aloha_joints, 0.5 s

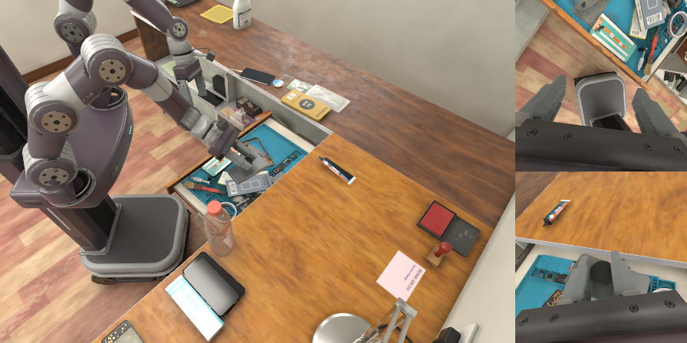R joints -29 28 23 104 69 -48 153, 558 -85 168, 80 -34 -50, -39 -92 0, 29. L joints 7 2 10 126 30 38 133, 376 161 214, 16 -29 -94, -30 -93 23, 94. Torso joints 545. Camera 567 -681 889, 2 61 -79, 100 -2 1
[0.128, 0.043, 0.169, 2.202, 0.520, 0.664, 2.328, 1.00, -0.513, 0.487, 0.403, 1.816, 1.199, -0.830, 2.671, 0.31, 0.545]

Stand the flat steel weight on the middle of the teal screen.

[0.128, 0.043, 0.170, 2.203, 0.522, 0.662, 2.325, 1.00, -0.804, 0.496, 0.478, 1.847, 1.269, -0.933, 2.787, 0.20, 0.546]
